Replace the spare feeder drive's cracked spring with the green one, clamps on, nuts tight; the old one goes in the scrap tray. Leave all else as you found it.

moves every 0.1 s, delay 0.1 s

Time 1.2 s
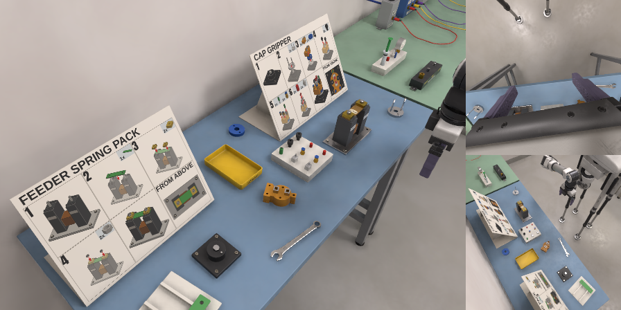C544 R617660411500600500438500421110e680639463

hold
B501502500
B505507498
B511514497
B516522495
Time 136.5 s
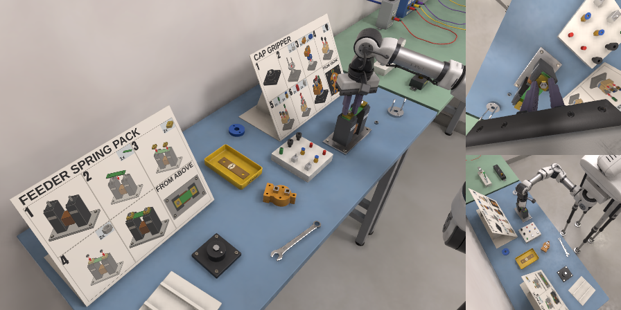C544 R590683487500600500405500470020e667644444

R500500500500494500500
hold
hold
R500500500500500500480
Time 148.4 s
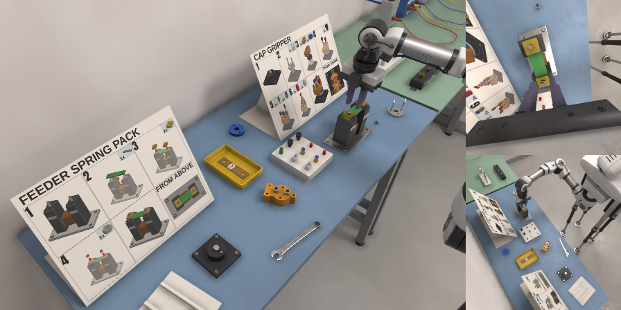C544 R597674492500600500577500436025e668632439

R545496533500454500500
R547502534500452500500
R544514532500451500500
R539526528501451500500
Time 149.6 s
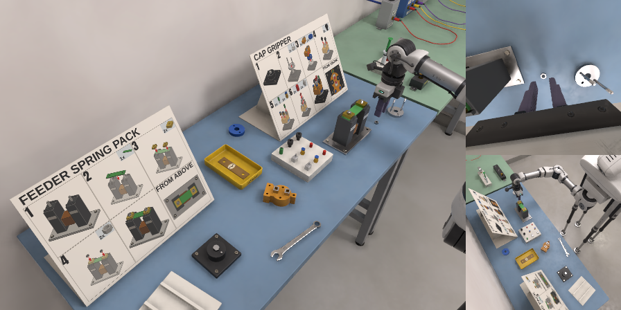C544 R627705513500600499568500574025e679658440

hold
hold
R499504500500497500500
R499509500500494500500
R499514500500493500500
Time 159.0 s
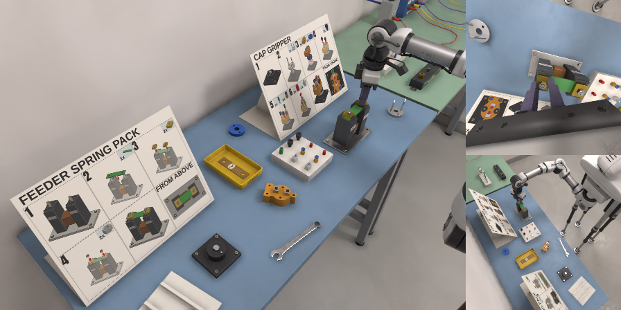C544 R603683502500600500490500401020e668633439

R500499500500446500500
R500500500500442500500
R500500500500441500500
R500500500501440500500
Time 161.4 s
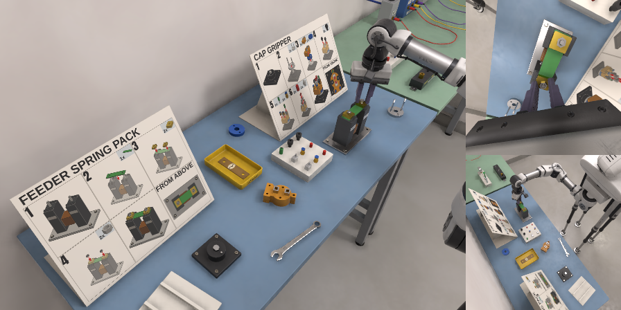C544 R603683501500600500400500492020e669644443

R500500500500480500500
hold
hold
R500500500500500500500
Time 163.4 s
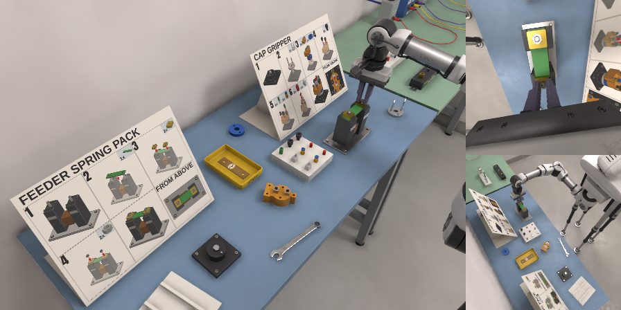C544 R603683502500600500443500582012e669639442

R500501499500560500500
R500501499500560500500
R500501499500560500500e500495498
R500501499499559500500e500500500
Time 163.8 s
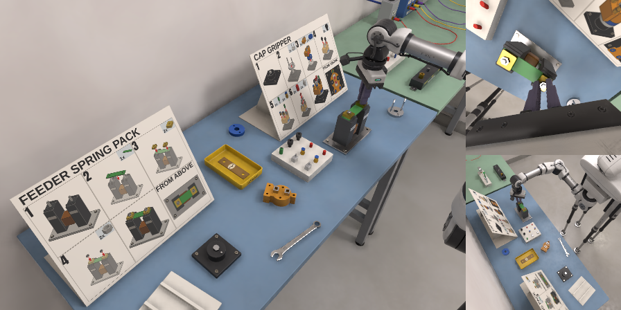C544 R603683502500600500513500599012e668635440

R500501499499559500500
R500501499499560500500e500501500
R500501499499560500500e501502500
R500501499499560500500e501501500
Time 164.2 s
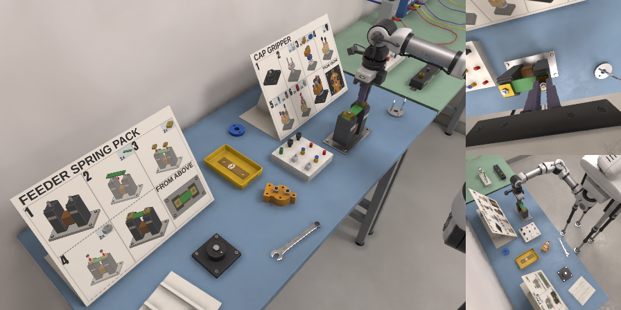C544 R603683502500600500582500558012e668635440

R500501498499560500500e501503501
R500501498499559500500
R500501498499559500500e500502501
R500501498499560500500e500502501
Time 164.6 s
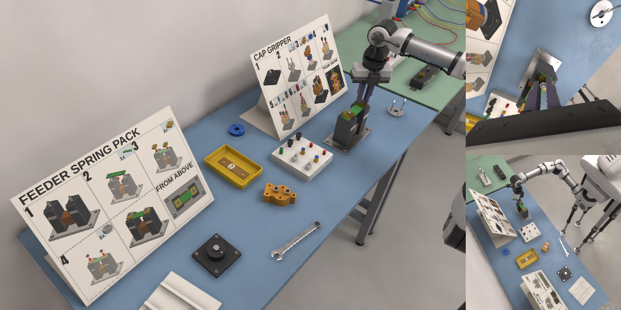C544 R604683502500600501598501479012e669634440

R500501498499560500500
R500501498499559500500e500502501
R499501498499559500500e500502501
R499501499499560500500
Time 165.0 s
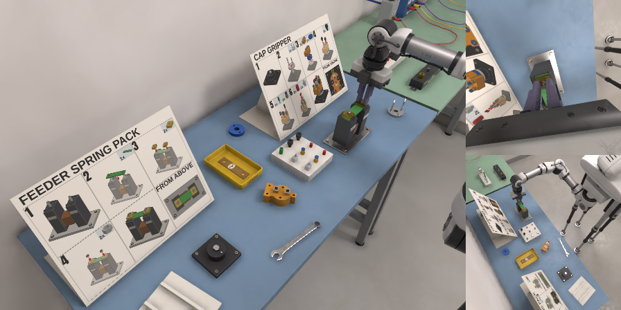C544 R604683502500600501541501409012e669635440

R499501499499559500500e499501501
R499501499499555500500
R499501499499547500500e500500500
R499501499500530500500
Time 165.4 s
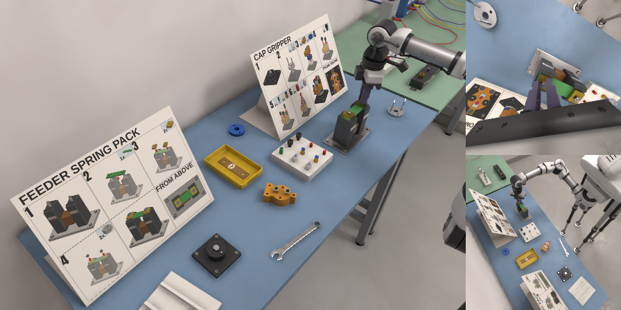C544 R604683502500600500477500403012e668634439

hold
hold
hold
R499501499499499500515
R499501499499499500508
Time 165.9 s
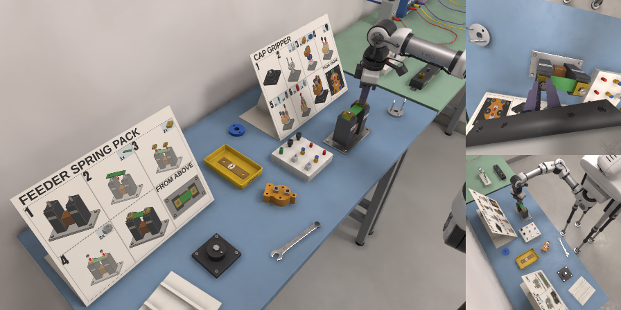C544 R604683502500600500466500406012e668633439

hold
hold
R500500500
hold
R500499500500490501500
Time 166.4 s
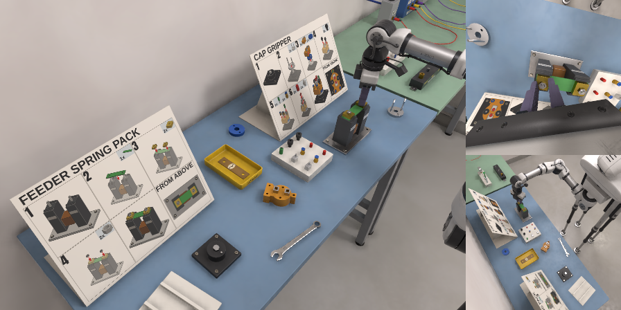C544 R603683501501600500467500406020e668633440

R500500500500473501500
R500500500501456500500
R500500501501446500500
R500500500500442500500
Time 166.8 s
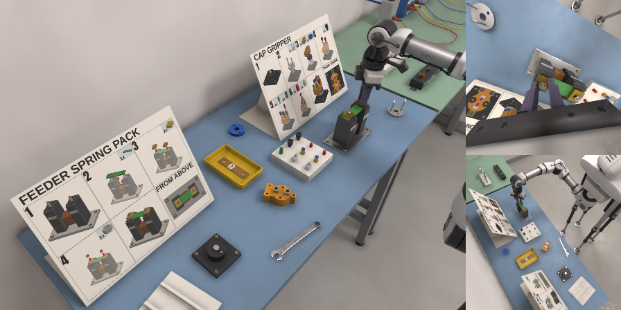C544 R603683502500600500518500402020e669637441

R500500500500441500500
R500500500501440500500
R500500500501440500500
R500500500500440500500
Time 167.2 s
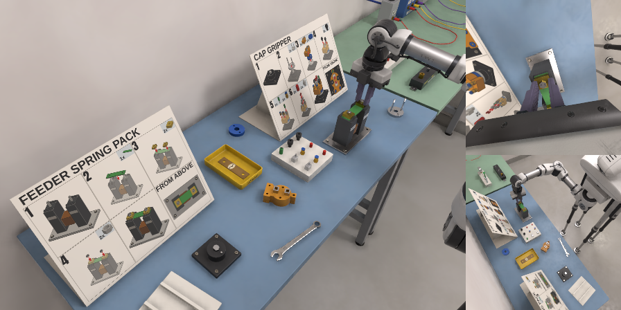C544 R603683502500600500585501447020e670641442

R500500500500440499500
R500500500500440500500
R500500500501440500500
R500500500500441500500e500499499
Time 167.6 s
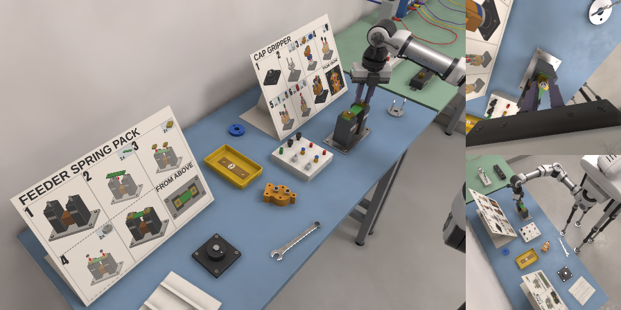C544 R603683502500600500596500527020e669645443

R500500500500441500500
R500500500500440500500
R500500500500440500500e500502501
R500500500500440500500e501495498
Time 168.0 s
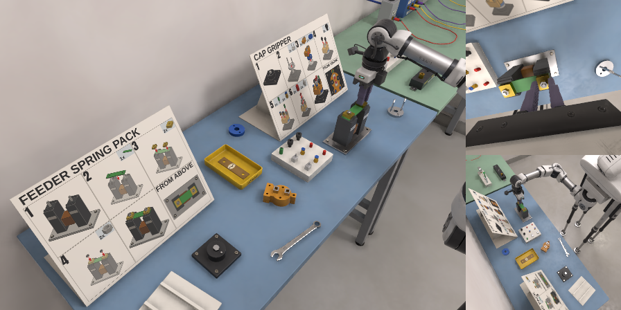C544 R603683501500600500554500584020e669646444

R500500500501440500500
R500500500500440500500
R500501500500440500500e501500499
R500500500500441500500e500494498
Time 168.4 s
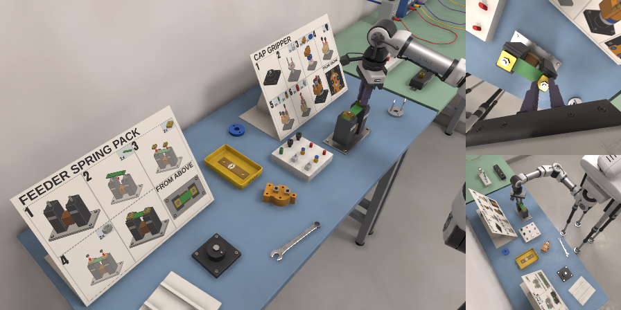C544 R603683501500600500474500596020e669645444

R501500500500441500500
R500500500500440500500
R500501501500440500500e500499500
R500500500500443500500e500494498
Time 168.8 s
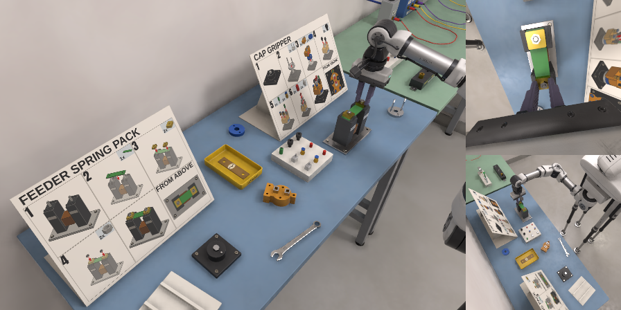C544 R603683502500600500407500536020e669645444

R500499500500447500500
R500500500500461500500
R500500500500480500500
R500500500500494500500
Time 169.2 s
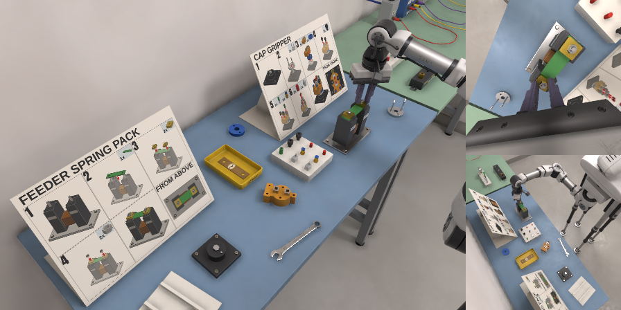C544 R603683502500600500402500482020e669645444

hold
hold
R500500500500500500480
hold
hold
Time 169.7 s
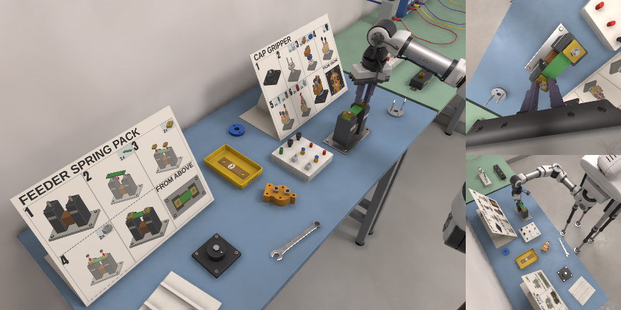C544 R603683502500600500402500481020e669645444

hold
hold
hold
R500500500500503500500
R500500500500519500500
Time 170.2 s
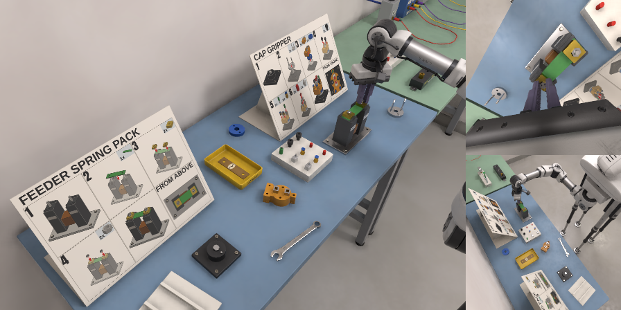C544 R604683502500600500402500482012e669645444

R500500500500537500500
R500500500500550500500
R500500500500556500500
R500501500500559500500
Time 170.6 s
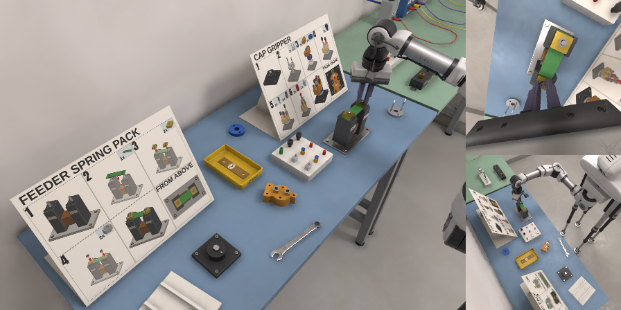C544 R603683502500600500406500533012e669642443

R500501500500560500500
R500501499500560500500
R500501499499560500500
R500501499499559500500
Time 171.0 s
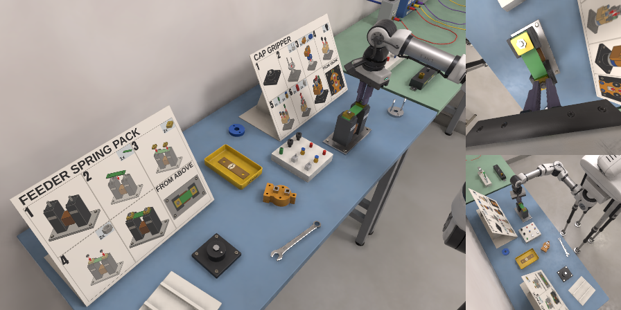C544 R603683502500600500471500596012e669638441

R500501499499559500500
R500501499500560500500e500495498
R500501499499560500500
R500501499499560500500e500498499
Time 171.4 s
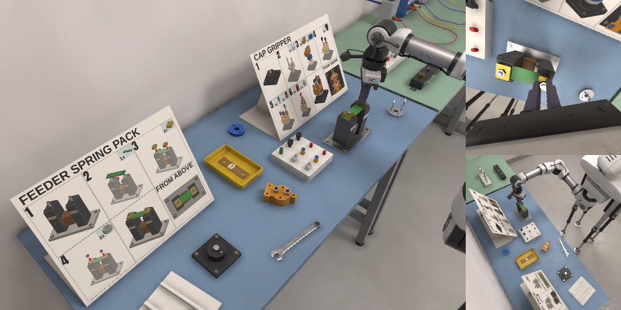C544 R603683502500600501542500591012e669635440

R500501499499560500500e501502500
R500501499499560500500
R500501499499559500500e500502501
R500501498499559500500e501503501
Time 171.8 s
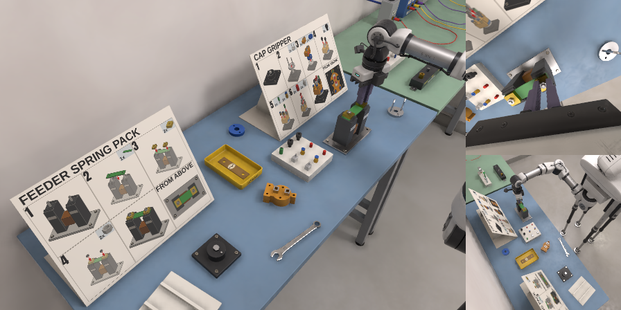C544 R603683502500600500598500520012e669634440

R500501498499560500500
R500501498499560500500e500499500
R500501498499560500500e500502501
R500501499499559500500
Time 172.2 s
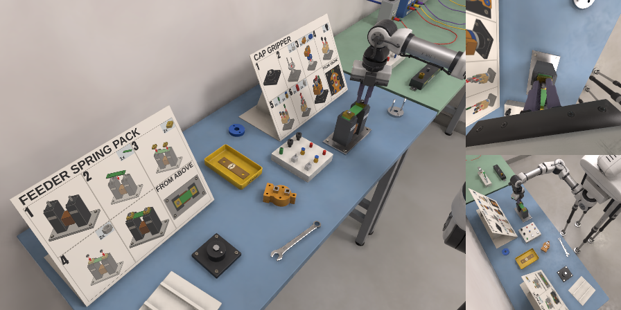C544 R604683502500600501586501450012e669635440

R499501499499559500500e499502501
R499501499499560500500e500502501
R499501499499559500500
R499501499499555500500e499495498
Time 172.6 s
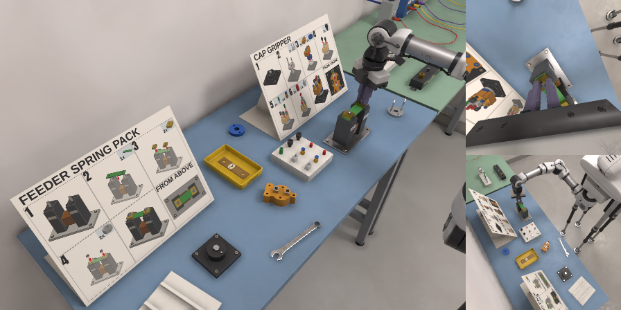C544 R604683502500600501521501402012e668634439

R499501499499547500500e500503501
R499501499499530500500
hold
hold
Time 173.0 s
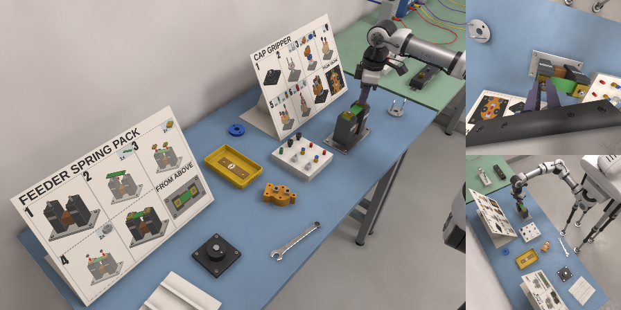C544 R604683502500600500466500406012e668634440

hold
R499501499500499500515
R499501499500499500508
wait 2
R500500500
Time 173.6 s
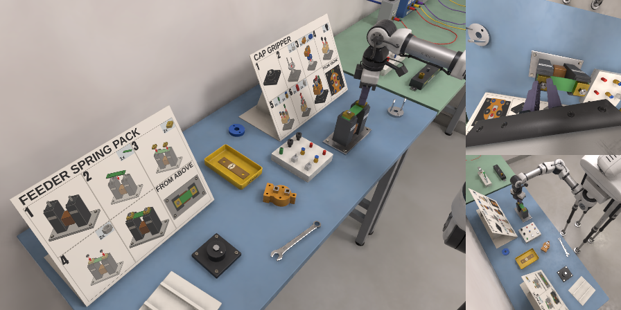C544 R603683501500600500466500406027e668634440

hold
hold
hold
R500500500500493500500
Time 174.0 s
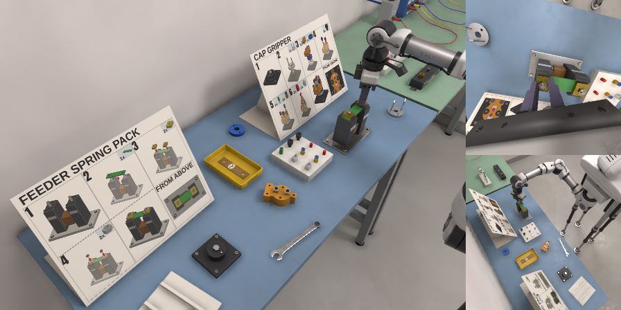C544 R603683501500600500467500406020e668634440

R500500500500481500500
R500500500500466500500
R500500500500453500500
R500500500500444500500
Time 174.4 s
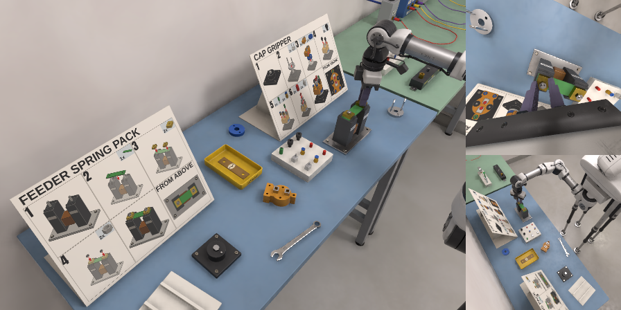C544 R603683501500600500499500400020e669637440

R500500500500441500500e502516505
R500500500500440500500
R500500501500440500500
R500500500501440500500
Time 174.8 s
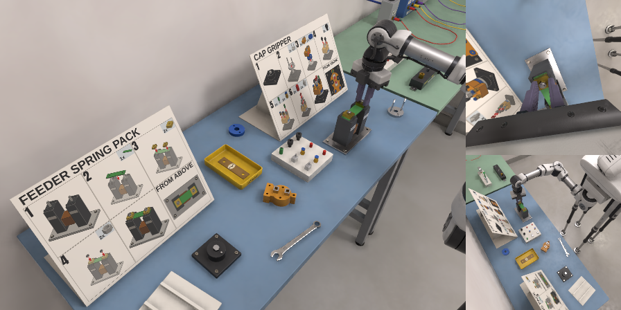C544 R604683502500600500579500439020e669642442

R500500500501441500500
R500500500500441500500
R500500500500440500500e499503502
R500500500500440500500e500497499
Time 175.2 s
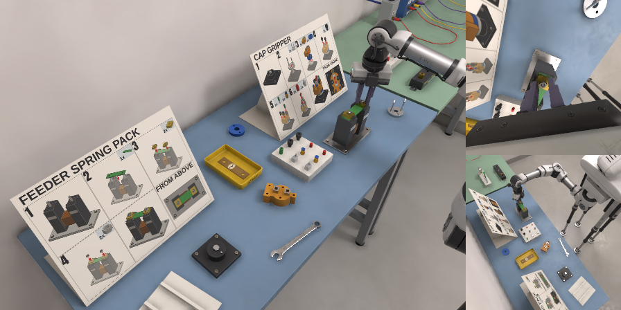C544 R603683502500600500600500506020e669645443

R500500500500441500500
R500500500500441500500
R500501500500440500500e501498499
R500500500500440500500
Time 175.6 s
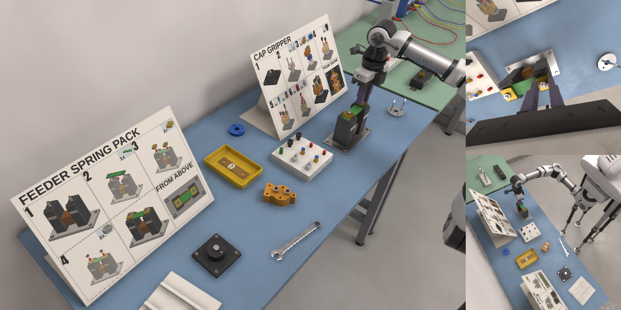C544 R603683502500600500554500584020e669645443

R500500500500440500500e500499500
R500501500500441500500
R500500500500441500500e501497498
R500500500500446500500e500495498
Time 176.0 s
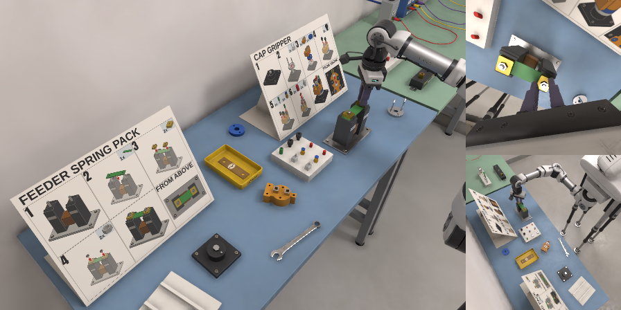C544 R603683501500600500475500597020e669645444

R500500500500456500500
R500500500500470500500
hold
R500500500500496500500
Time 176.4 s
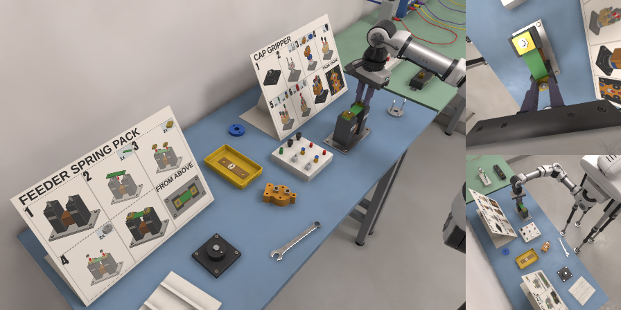C544 R603683501500600500435500576020e669645443

hold
hold
R500500500500500500480
hold
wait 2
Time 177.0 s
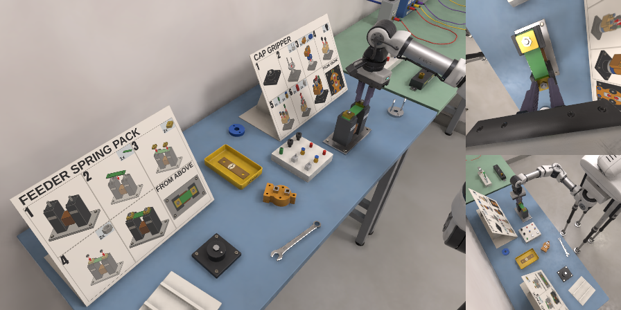C544 R603683501500600500435500576020e669645443

hold
hold
R500500500500502500500
R500500500500510500500
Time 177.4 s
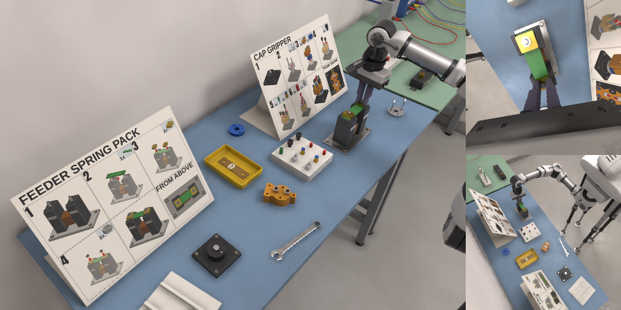C544 R603683502500600500435500576012e669645443

R500500500500521500500
R500500500500535500500
R501500500500546500500
R501500499500553500500
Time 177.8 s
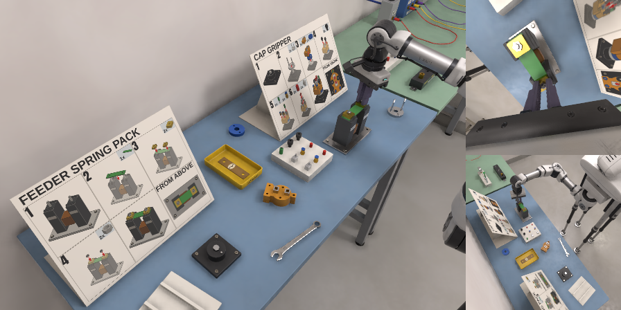C544 R603683502500600500474500597012e669643443

R501500499500555500500
R501500499499555500500
R501500499499554500500
R500500499499555500500
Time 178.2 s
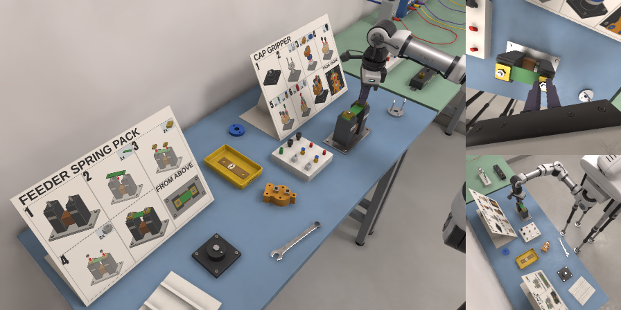C544 R603683502500600500548500588012e669639441

R500500499499555500500
R500501498499555500500
R500501498499555500500e500497499
R500501498499555500500
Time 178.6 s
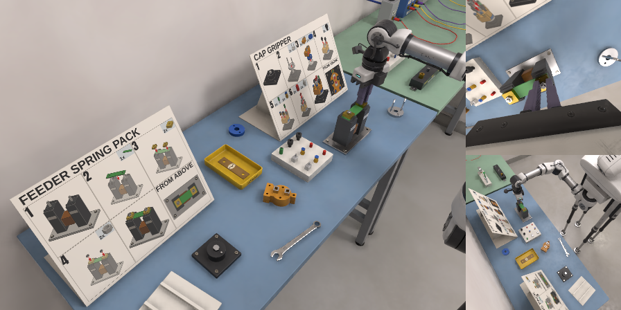C544 R603683502500600501592500539012e669635440

R500501498499555500500e499497499
R500501498499554500500e500503501
R500501498499554500500e500504502
R500501498499554500500
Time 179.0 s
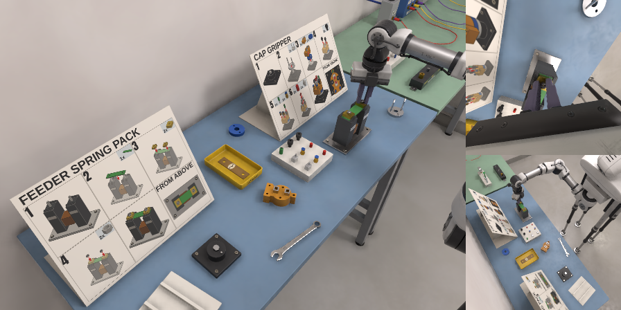C544 R604683502500600501590500456012e669635440

R499501498499552500500e500502501
R499501498499542500500
R499501499499530500500e500504502
R500501499499516500500
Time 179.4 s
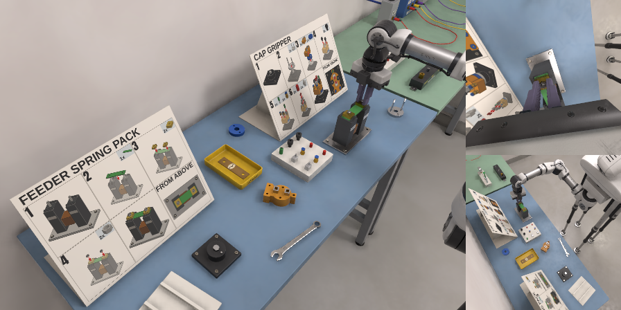C544 R603683502500600501551500414014e669635440

hold
hold
R501501500500501500514
R501501500500500500511
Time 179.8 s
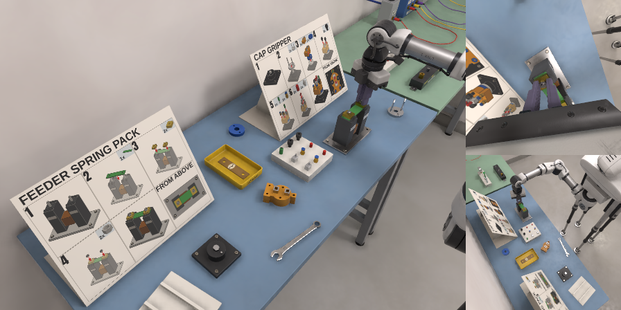C544 R603683502500600500546500411014e669635440

hold
hold
hold
hold
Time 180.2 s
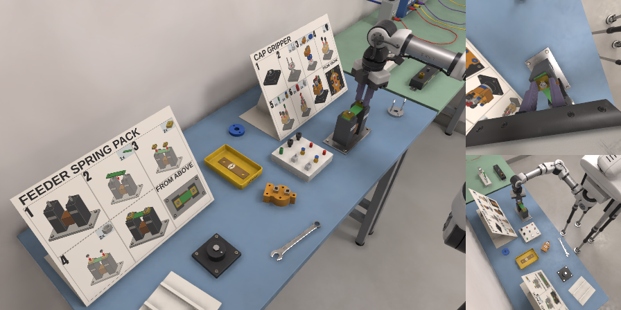C544 R603683502500600500546500411025e669635440

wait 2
R500493500500500500507
R499484498
R494476491500497500500
R489474481500492500500e499495498
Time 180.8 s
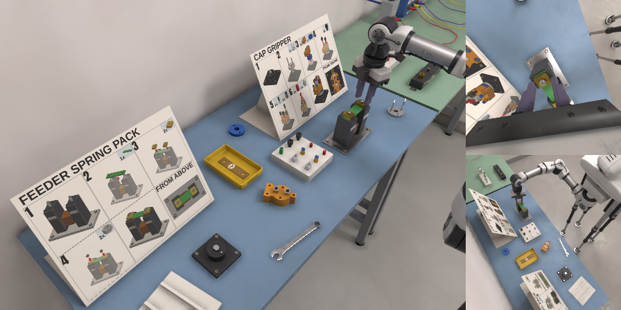C544 R603678500500600500547500412032e668633439

R481479468500482500500e502504501
R476487457500472500500e503506501
R473495451500462500500e502505501
R472500449500455500500e500503501
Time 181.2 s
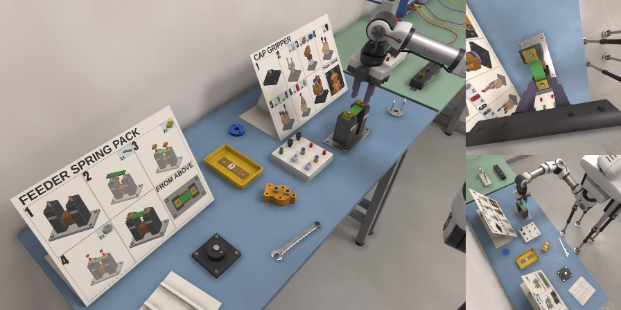C544 R592672482500600501580500440032e669634439

R472503449500452500500e497502503
R472505450500451500500e493504506
R472507450499451500500e489509510
R472509450499452500500e485513513
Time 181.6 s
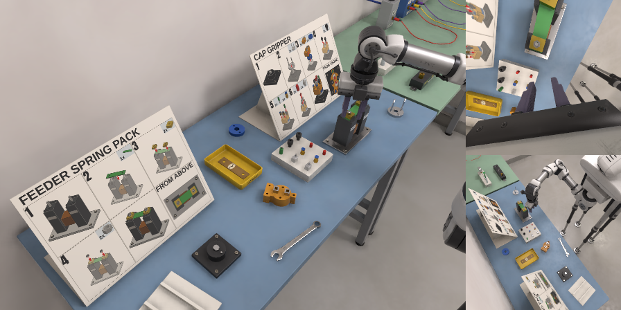C544 R581674462500600500600500504032e667636441

R472510450499452500500
R472510450500452500500
R472510450500452500500
R472511451500452500500e469506513
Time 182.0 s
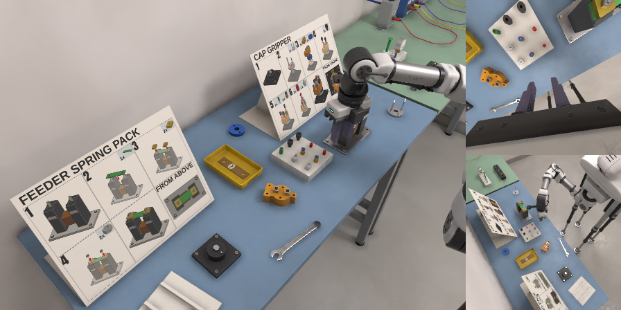C544 R569678442500600501576499565032e658641447

R472512451499452500500e466506513
R472512451499453500500
R473512451499453500500
R473513451500452500500e457498506
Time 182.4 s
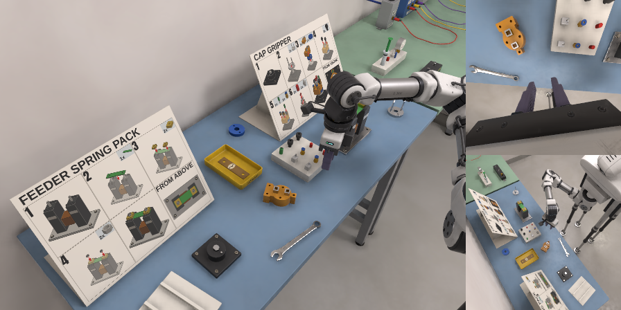C544 R558683423500600500519500598032e642644453

R473514451500452500500e455495503
R473514451499453500500
R472515452499456501500
R473518454499461501500
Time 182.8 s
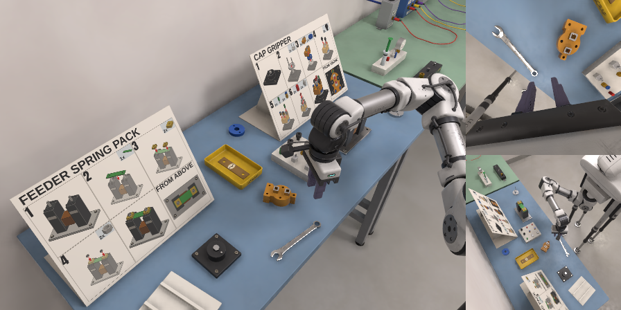C544 R548688406500600500463500593032e622644454

R476520457500471501500
R480522464500482500500
R488521478
R495518491499498500500
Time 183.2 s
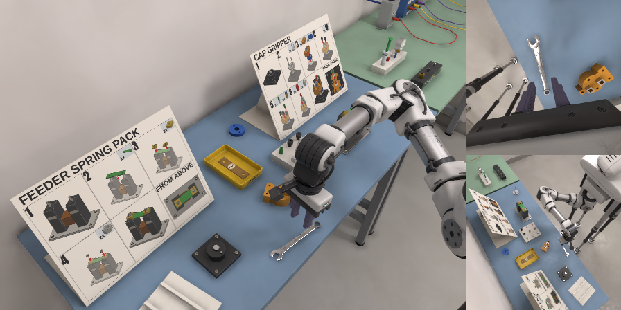C544 R539698391501600500437500578032e605647452

R499511498
hold
hold
hold
hold
